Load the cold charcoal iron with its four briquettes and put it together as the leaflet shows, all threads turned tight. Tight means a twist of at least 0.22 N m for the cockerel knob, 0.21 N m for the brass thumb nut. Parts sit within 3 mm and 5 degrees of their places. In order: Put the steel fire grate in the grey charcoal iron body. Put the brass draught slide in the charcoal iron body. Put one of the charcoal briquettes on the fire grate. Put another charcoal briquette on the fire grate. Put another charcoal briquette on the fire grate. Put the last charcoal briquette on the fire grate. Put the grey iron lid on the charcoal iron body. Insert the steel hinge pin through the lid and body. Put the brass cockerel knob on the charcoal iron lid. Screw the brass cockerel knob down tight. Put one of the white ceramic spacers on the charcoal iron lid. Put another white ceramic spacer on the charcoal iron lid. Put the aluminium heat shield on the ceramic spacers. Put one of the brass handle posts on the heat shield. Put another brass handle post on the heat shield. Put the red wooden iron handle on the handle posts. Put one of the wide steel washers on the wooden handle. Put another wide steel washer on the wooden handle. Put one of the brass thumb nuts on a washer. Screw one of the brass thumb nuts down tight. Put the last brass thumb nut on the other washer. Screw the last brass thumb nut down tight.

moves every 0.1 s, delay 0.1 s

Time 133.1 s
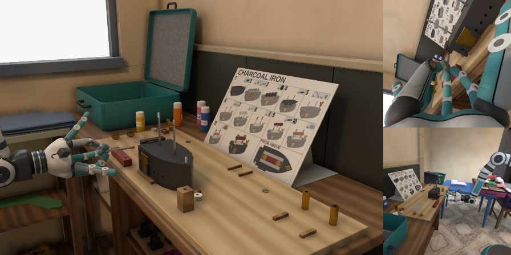C518 R441589477586500551478590538010t500490647i613463629m508512645r491512645l387463629e356492434

hold
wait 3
R500499498
hold
hold
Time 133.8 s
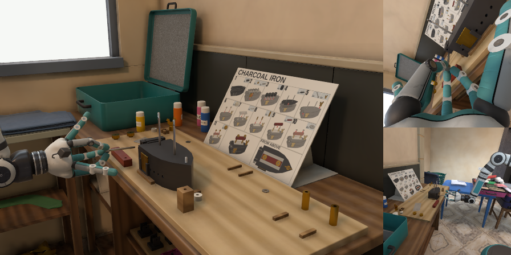C518 R441589477586500551477590538010t500490647i613463629m508512645r491512645l387463629e356492434

hold
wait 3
R502498501501502497500
R505498503502504495500
R506499505503504495500
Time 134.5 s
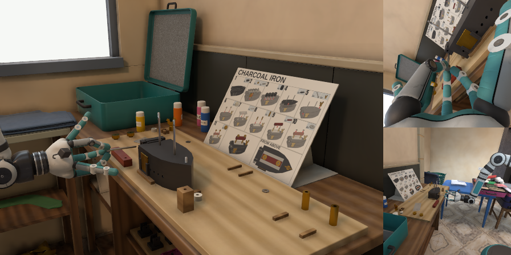C518 R442589477587498549481590539010t500490647i613463629m508512645r491512645l387463629e356493435

R506498504503503496500
R503498502502502497500
hold
hold
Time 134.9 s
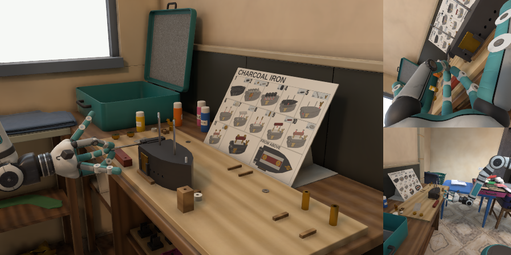C518 R444589479589491545487589543010t500490647i613463629m508512645r491512645l387463629e356498437

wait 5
R500499498
hold
R501499499
R501499501
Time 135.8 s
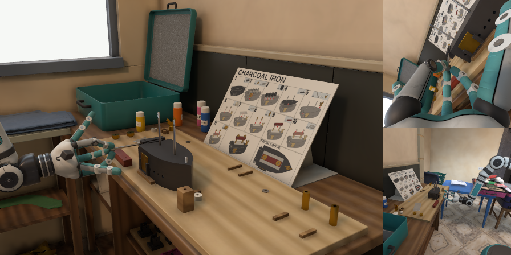C518 R444589479589491545487589543010t500490647i613463629m508512645r491512645l387463629e356498437

R502499501
R504499502
R505498502
R506498503
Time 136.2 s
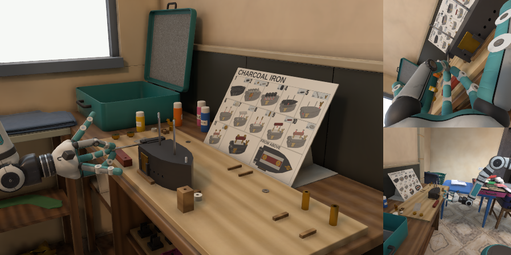C518 R445589479589491545487589543010t500490647i613463629m508512645r491512645l387463629e356499437

R499499499
hold
hold
hold
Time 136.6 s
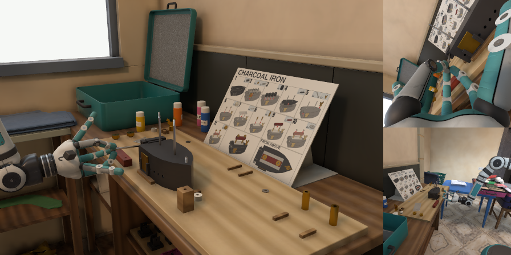C518 R445589479589491545487589543009t500491647i613463629m508510644r490513646l387463629e356499437

hold
hold
R499497496500496500500
R498496494500492500500
R498497495500493500500
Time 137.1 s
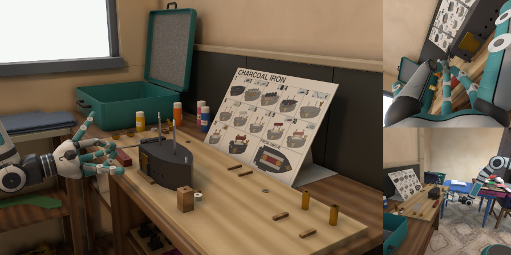C518 R445589479587491549485590542009t500491647i613463629m508510644r490513646l387463629e356499436

hold
hold
hold
hold
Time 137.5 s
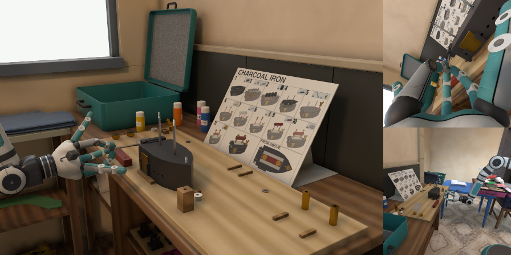C518 R445588478585492553483590541009t500491647i613463629m508510644r490513646l387463629e357498433

R500498498
hold
hold
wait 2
R500498499500499500500
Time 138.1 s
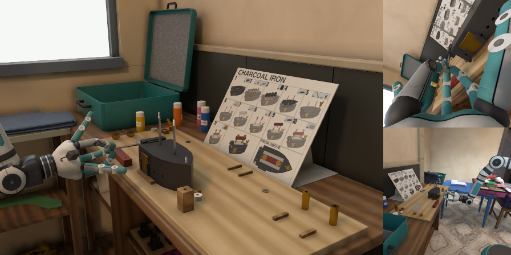C518 R445588478585492553483590541009t500491647i613463629m508510644r490513646l387463629e357498433

R501498500
R502499500
R502500501
R502499501501500499500
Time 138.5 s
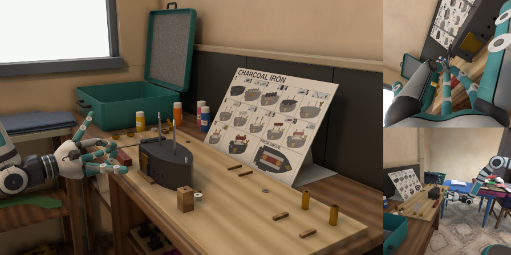C518 R446588479584492553483590541009t500491647i613463629m508510644r490513646l387463629e357499433

R503499501
R503499501
R503499502
R504499502501500499500
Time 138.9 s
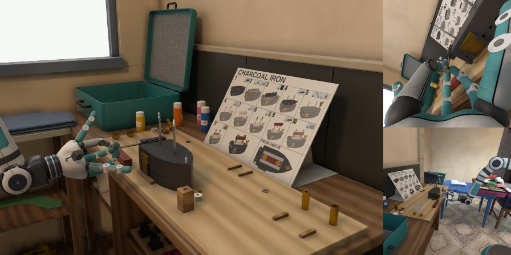C518 R448588480584491553484589542009t500491647i613463629m508510644r490513646l387463629e357500433

R504499502
R504499502
R504498502
R504499502
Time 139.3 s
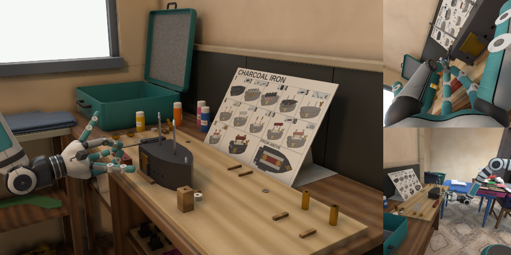C518 R450588481584489553484589542009t500491647i613463629m508510644r490513646l387463629e357502433

R503499502
R503499501
R504498501
R504499502
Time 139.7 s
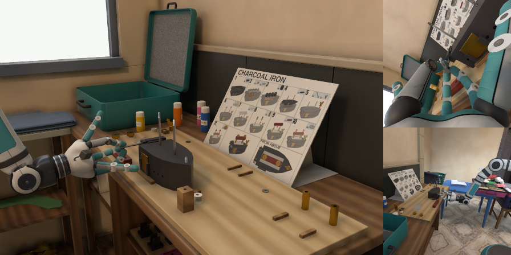C518 R452588482584489553484589542009t500491647i613463629m508510644r490513646l387463629e357503434

R504499502
R504498502
R504498502
R504498502
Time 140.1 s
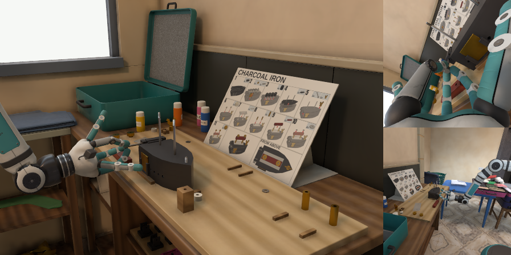C518 R454589483584489553484589542009t500491647i613463629m508510644r490513646l387463629e357504434

R504498502
R503499501
R503499501
R504499502
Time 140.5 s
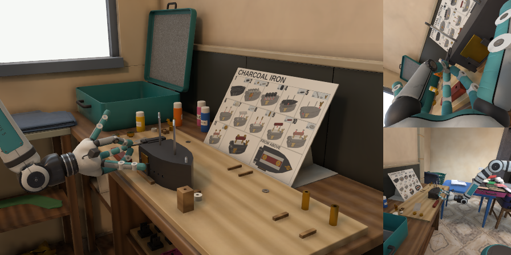C518 R456589485584490553484589542009t500491647i613463629m508510644r490513646l387463629e357506434

R504499502
R504499502
R504498502
R504498501
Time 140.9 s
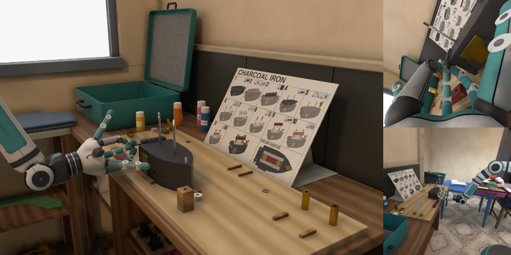C518 R459589486584489553484589542009t500491647i613463629m508510644r490513646l387463629e357508435

R504498501
R504498502
R504499502
R505499501
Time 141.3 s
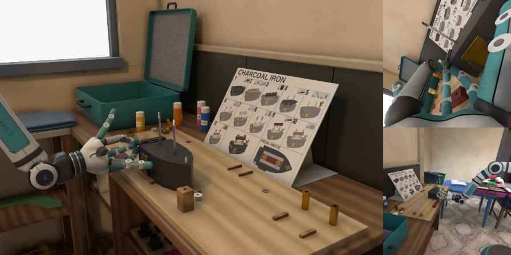C518 R461589487584490553484589542009t500491647i613463629m508510644r490512646l387463629e356509435

R505498501
R505498501m498496497
R505498502m498495498
R505498502m499496498
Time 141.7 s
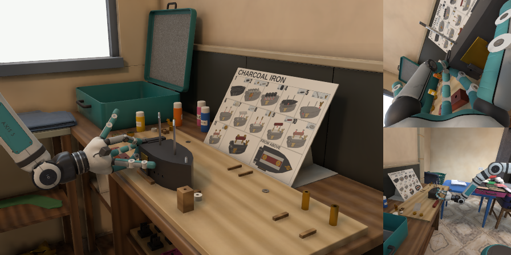C518 R462589488584490553484589542009t500491647i613463629m506510644r489512646l387463629e356510435

R499498498m500496498r508494495
Rm499495498
hold
hold
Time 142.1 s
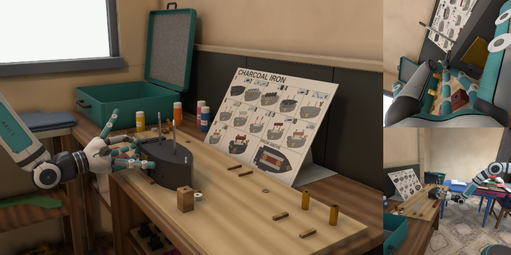C518 R462589488584490553484589542009t500491647i613463629m506511644r489512646l387463629e356510435

R500498499
hold
Rt500494500m503504500r498503500
hold
Rt500494500r498504500
R500498498t500494500m504503500r499502500
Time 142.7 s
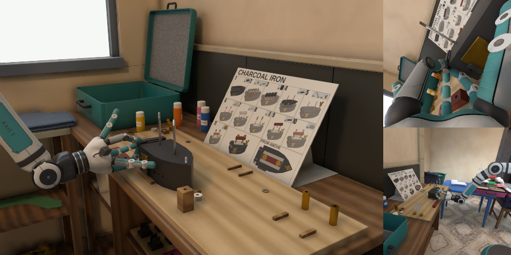C518 R462589488584490553484589542017t500485647i613463629m506513643r487515646l387463629e356510435

Rt500497500m505502500r500499500
Rm506501500
Rm508500500
Rt500501500m508500500r501499500
Rm509501501
Rm510503503
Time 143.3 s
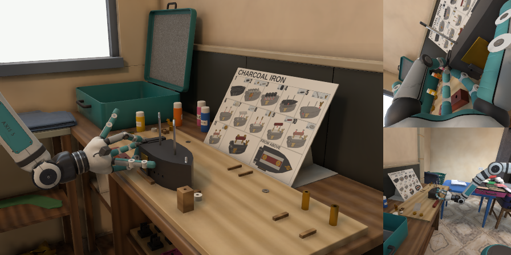C518 R462589488584490553484589542019t500483646i613463629m509515641r488514646l387463629e356510435

Rm511504504
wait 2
R498499497
R494500495
R492500494m507501503
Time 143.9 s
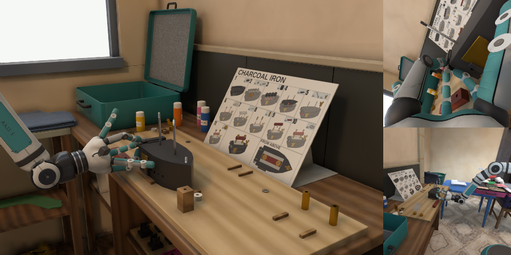C518 R461589488584490553484589542022t500483646i613463629m512518643r488514646l387463629e356509435

R492500494m504499502
Rm500497501
Rm496496499
Rm493496498
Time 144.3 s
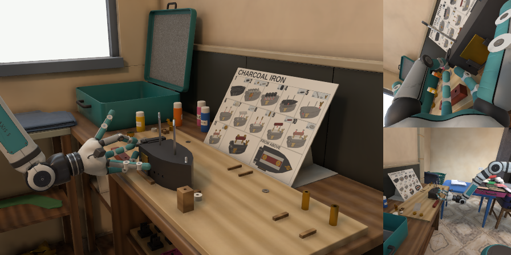C518 R459589486584490553484589542023t500483647i613463629m514518645r488514646l387463629e357508435

Rm493497497
Rt500499500m498499500r501501500
hold
R498498500m501499501
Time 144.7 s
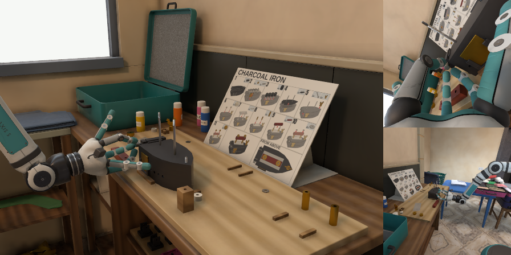C518 R459589486584489553484589542020t500482647i613463629m509515644r489514646l387463629e357508435

Rm501499501
Rm501499501
R499499499r500500501
Rm501500502
hold
Rt500507500m497496500r503497500
Rm497497500
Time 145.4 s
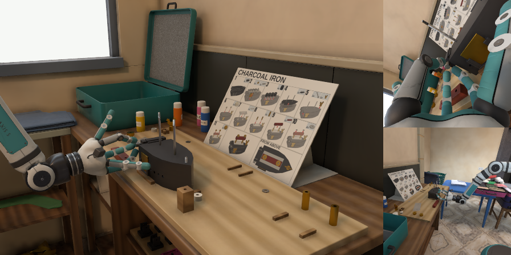C518 R458589487584489553484589542020t500482647i613463629m511515647r489514647l387463629e357508435

Rt500507500m497497500r503497500
Rt500510497m497496500r503496499
Rm497496499r504495498
Rt500506497m497495498r504495498
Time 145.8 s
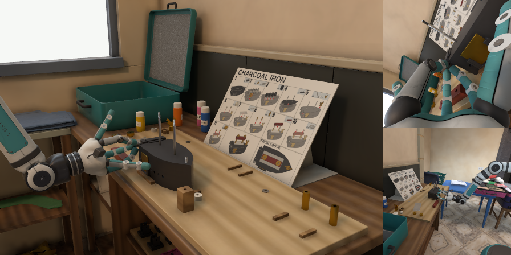C518 R458589487584489553484589542005t500494645i613463629m507510647r492510647l387463629e357508435

Rm496494497r504495498
Rm495495497r504495497
Rm495495497r505494496
Rm495495497
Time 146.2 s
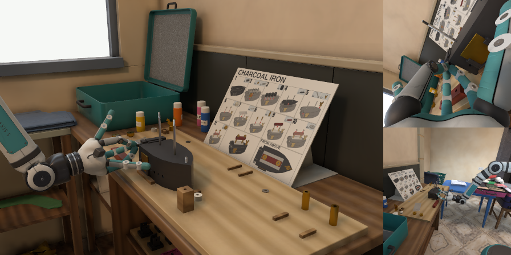C518 R458589487584489553484589542000t500495644i613463629m506507646r493507646l387463629e357508435

hold
hold
hold
hold
R499498498
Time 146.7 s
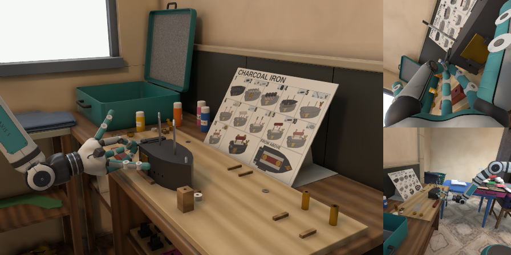C518 R458589487584490553484589542000t500495645i613463629m506506646r493506646l387463629e357508435

hold
hold
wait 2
R500498500
R502498501
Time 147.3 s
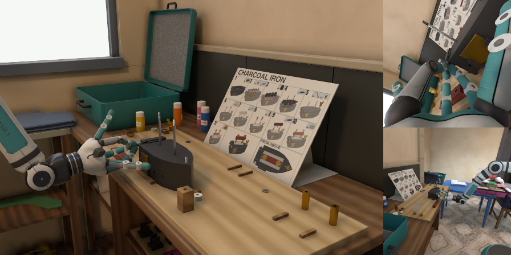C518 R458589486584490553484589542000t500495645i613463629m506506646r493506646l387463629e357508435

R503498501
R503498501
R503498501
R504498501
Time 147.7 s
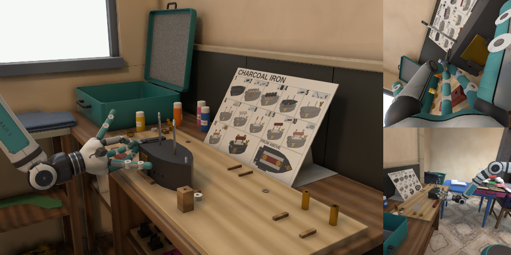C518 R460589487584490553484589542000t500495645i613463629m506506646r493506646l387463629e356509435

R503498501m495496496
R499498499m497498498
hold
Rm497497498
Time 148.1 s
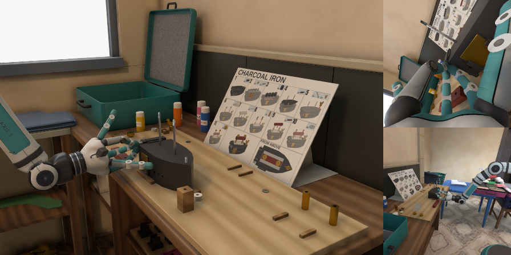C518 R460589487584490553484589542000t500495645i613463629m506506646r493506646l387463629e356509435

hold
Rr505496497
hold
Rt500493502m500503501r500503501
Rt500490502m502506501r498506501
R499498499t500488502m505509501r496509501
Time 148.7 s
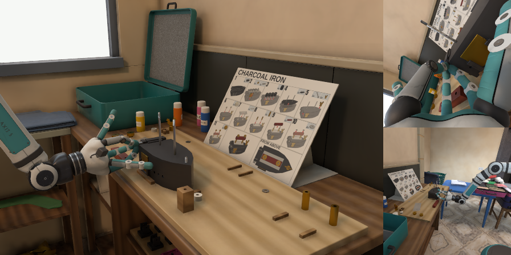C518 R460589487584489553484589542003t500491646i613463629m507507646r493507646l387463629e356509435

Rt500491500m505509500r496508500
Rm504506500
hold
hold
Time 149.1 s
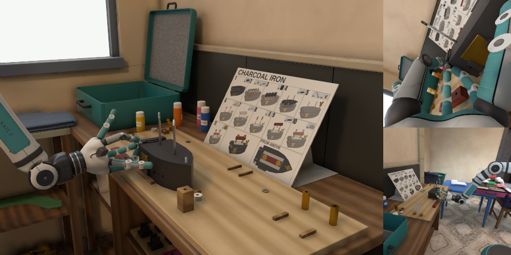C518 R460589488584489553484589542022t500481646i613463629m511516646r489515646l387463629e356509435

hold
R498499498
R496499497
R492498494
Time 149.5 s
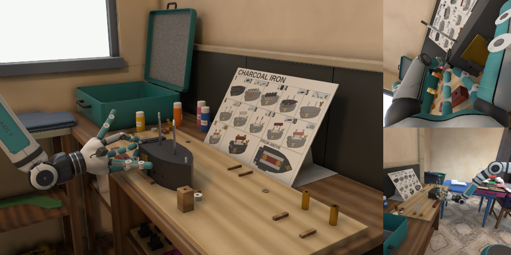C518 R460589487584489553484589542024t500480646i613463629m512517646r489516646l387463629e356509435

R485498491m500499500
R481498490
R486496497500499502500
R490495506500499506500
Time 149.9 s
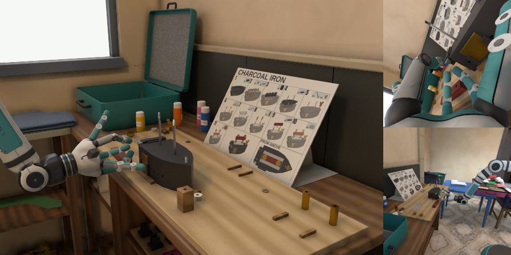C518 R453589484584490553484589542024t500480646i613463629m512516646r489516646l387463629e357503435

R488491515501498510500
R484488521502498514500
R481484524503500519500
R479481525505502523500
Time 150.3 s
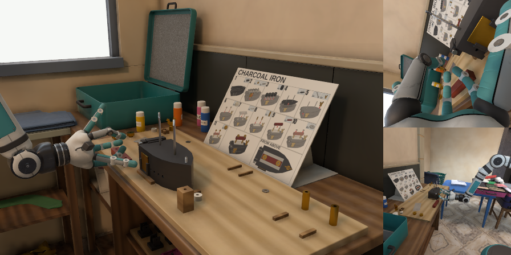C518 R448586492583504555467584544024t500480646i613463629m512516646r489516646l387463629e353488440

R475479528506504527500
R470479532506505530500
R464479538505505533500
R459480543504505534500
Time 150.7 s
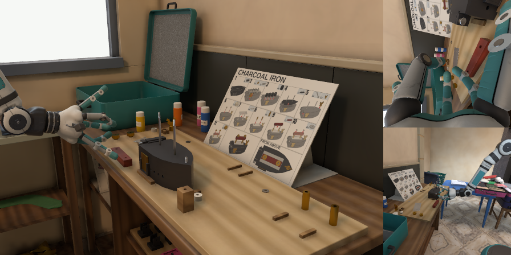C518 R436578505579534552439559553024t500480646i613463629m512516646r489516646l387463629e341465447

R453481547501504534500
R452483546499502531500
R467489530498501520500
R484495514498501510500
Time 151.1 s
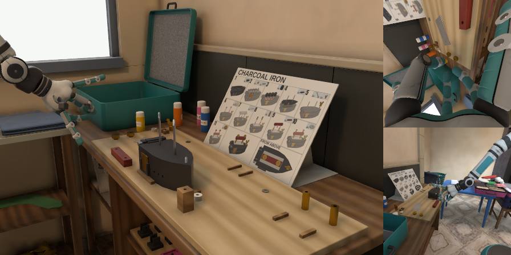C518 R416572525558566549423525558024t500480646i613463629m512516646r489516647l387463629e329452452

R491498507498500506500
R491496507499500505500
R490496507499501505500
R490497507499501505500
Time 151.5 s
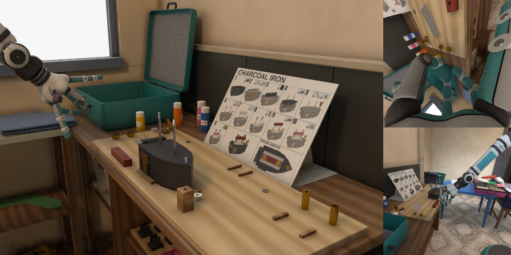C518 R411571529552572546421519559024t500480646i613463629m512516646r489516647l387463629e327451453

R490498506499500504500
R491497506499500504500
R494497504
R497498501500500501500
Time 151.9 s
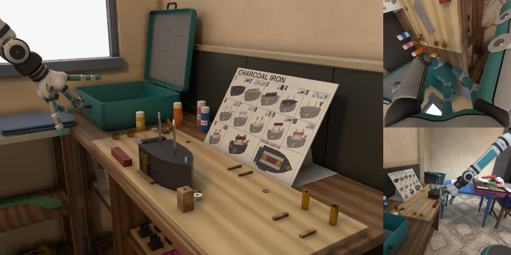C518 R407570532547576545421514559024t500480646i613463629m512516646r489516647l387463629e325451454

hold
hold
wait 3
R500499497
hold
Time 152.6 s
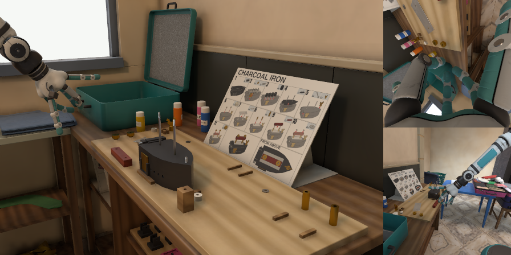C518 R407571532547576545421514559024t500480646i613463629m512516646r489516647l387463629e325451454

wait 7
R499498499
hold
hold
R499498498
hold
R499499499
R494501505499499503500
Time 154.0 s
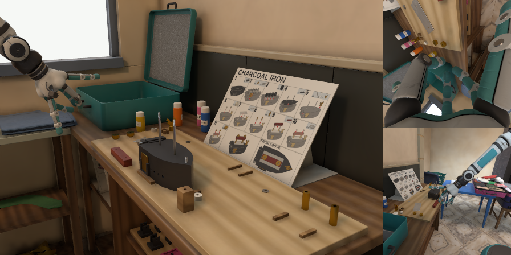C518 R407570532547576545421514559024t500480646i613463629m512516646r489516647l387463629e325450454

R487504514497498506500
R477507524495498510500
R467508532493497514500
R457507534489497516500
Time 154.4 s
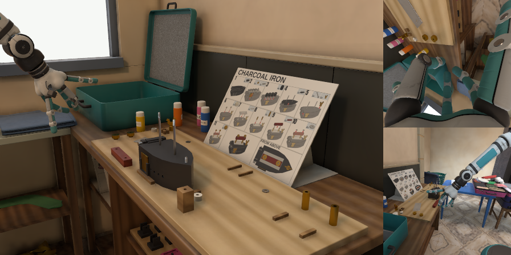C518 R397574543533585540417506556024t500480646i613463629m512516646r489516647l387463629e323455459

R451506534487498517500
R448502529485499516500
R447498523483499515500
R451495516483499512500
